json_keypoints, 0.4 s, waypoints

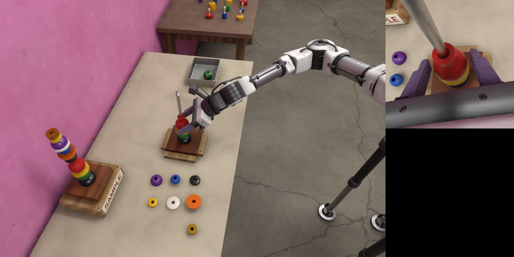R 880 -31 862, 76 12 -64, 16 -99 -1, 62. Base. Camera 665 562 1612, 18 -60 -78, -98 -20 -7
{"arm": {"points": [788.6, -45.8, 938.6, 873.1, 9.7, 861.9, 885.9, -71.7, 861.4]}, "base": [0.0, 0.0, 0.000]}

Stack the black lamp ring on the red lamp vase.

{"arm": {"points": [789.1, -45.4, 940.6, 872.8, 11.5, 863.1, 886.2, -73.7, 862.9]}, "base": [-0.2, -0.3, 0.000]}
